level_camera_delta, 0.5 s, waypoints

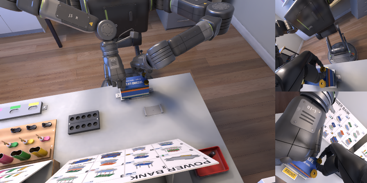R -85 567 435, 0 100 0, 26 0 -96, 8, tips 16 31 124, 16 62 125, 6 45 63, -10 43 56, -22 42 51. L 12 567 495, -1 100 0, 58 0 -82, 6, tips 15 -32 124, 16 -62 125, 7 -45 62, -10 -43 56, -22 -42 50. Base. Camera 669, -3 82 58, 100 3 0

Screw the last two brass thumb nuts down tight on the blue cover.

R500500500500528500492t500505498i501494499m500500500r500500500l500500500 L500499499499527499494t500492498i501509497m500500500r500500500l500500501 B500500500
